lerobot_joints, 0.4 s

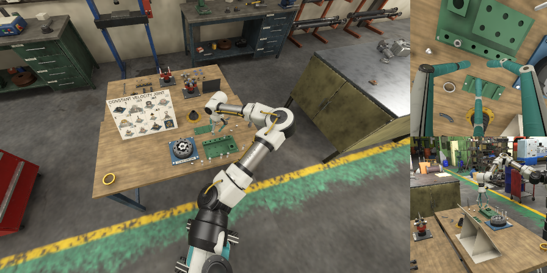R joints 54 134 -74 113 110 -66 -42, 130 -716 101, 0 0 -100, 94 35 1, 39, tips 0 -26 199, 23 13 200, -23 13 199. Torso joints 313. Base. Head -76 56. Camera 45 -80 987, 14 -54 -83, -97 -24 0
{"j1.pos": 53.6, "j2.pos": 134.3, "j3.pos": -74.5, "j4.pos": 113.2, "j5.pos": 110.3, "j6.pos": -66.2, "j7.pos": -42.2, "grip.pos": 22, "thumb_x.pos": 0.0, "thumb_y.pos": -26.3, "thumb_z.pos": 199.5, "index_x.pos": 22.5, "index_y.pos": 12.9, "index_z.pos": 199.8, "middle_x.pos": -22.5, "middle_y.pos": 12.7, "middle_z.pos": 199.2, "t1.pos": 313.5, "forward.pos": 0.0, "left.pos": 0.0, "turn_left.pos": 0.0, "pan.pos": -75.9, "tilt.pos": 56.0}

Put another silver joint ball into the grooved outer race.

{"j1.pos": 57.8, "j2.pos": 133.2, "j3.pos": -85.2, "j4.pos": 97.4, "j5.pos": 112.4, "j6.pos": -65.9, "j7.pos": -55.6, "grip.pos": 23, "thumb_x.pos": 0.0, "thumb_y.pos": -26.0, "thumb_z.pos": 199.4, "index_x.pos": 22.7, "index_y.pos": 12.9, "index_z.pos": 199.8, "middle_x.pos": -22.7, "middle_y.pos": 12.8, "middle_z.pos": 199.1, "t1.pos": 313.5, "forward.pos": 0.0, "left.pos": 0.0, "turn_left.pos": 0.0, "pan.pos": -75.9, "tilt.pos": 56.0}
